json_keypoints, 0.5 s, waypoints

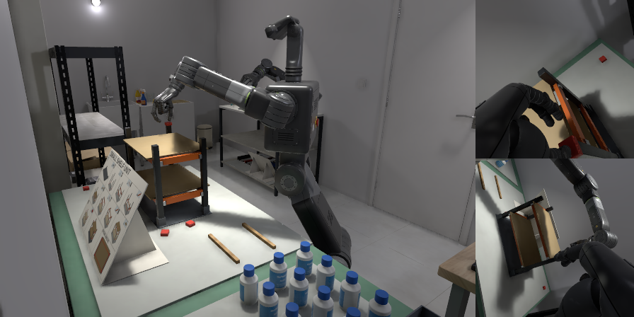R 304 -374 409, 46 30 -84, -6 95 30, 96, tips 15 -12 123, 23 106 124, 7 106 125, -10 40 66, -21 39 59. L 557 23 338, -1 0 -100, -62 -78 0, 34, tips 15 -22 125, 24 -71 126, 6 -70 126, -10 -40 66, -21 -39 59. Base. Camera -205 1264 598, 30 -90 -30, -95 -32 0
{"right": {"points": [248.6, -409.0, 509.0, 307.6, -428.8, 391.1, 300.2, -318.4, 426.0], "thumb": [14.8, -12.4, 122.9], "index": [23.4, 105.7, 124.3], "middle": [6.6, 106.1, 125.1], "ring": [-10.0, 40.2, 65.7], "little": [-21.2, 38.7, 59.3]}, "left": {"points": [557.6, 23.0, 458.1, 540.2, 1.7, 338.2, 573.7, 43.9, 337.9], "thumb": [14.8, -21.7, 124.9], "index": [24.1, -70.8, 125.8], "middle": [6.2, -70.4, 125.6], "ring": [-9.8, -39.9, 65.9], "little": [-21.1, -39.2, 59.3]}, "base": [0.0, 0.0, 0.000]}

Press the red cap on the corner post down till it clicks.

{"right": {"points": [247.6, -409.5, 509.1, 306.7, -429.2, 391.2, 299.2, -318.8, 426.2], "thumb": [15.6, -12.4, 122.8], "index": [23.3, 105.8, 124.4], "middle": [6.6, 106.3, 125.1], "ring": [-10.1, 40.3, 65.9], "little": [-21.0, 38.6, 59.1]}, "left": {"points": [547.3, 9.1, 447.9, 530.6, -11.3, 328.0, 563.3, 29.8, 327.9], "thumb": [14.8, -23.1, 124.8], "middle": [6.1, -69.9, 125.5], "ring": [-9.9, -40.4, 65.5], "little": [-21.5, -39.5, 58.9]}, "base": [0.0, 0.0, -0.001]}
